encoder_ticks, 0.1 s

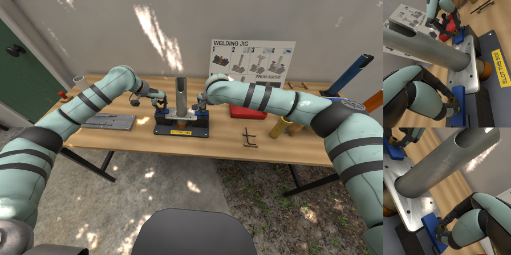R joints 83 35 -71 90 74 -77 80, 570 0 925, -1 0 -100, 94 35 -1, 1, tips 12 29 104, 14 50 105, 5 37 54. L joints 57 52 -38 89 102 -79 4, 570 185 926, 0 1 -100, -56 83 1, 4, tips 13 -28 105, 13 -51 106, 6 -37 63. Torso joints 235. Base. Head 5 45. Camera 145 8 1352, 60 6 -79, 8 -100 -1
2997,2450,1235,3076,2885,1167,2954,1,12,29,104,14,50,105,5,37,54,2700,2643,1617,3065,3210,1154,2090,4,13,-28,105,13,-51,106,6,-37,63,235,0,0,2048,2100,2557

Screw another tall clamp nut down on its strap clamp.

3037,2385,1200,3048,2911,946,3339,0,14,40,100,15,37,100,5,37,54,2749,2590,1625,2911,3429,1000,1777,1,13,-29,105,13,-47,104,5,-37,63,235,0,0,2048,2099,2558
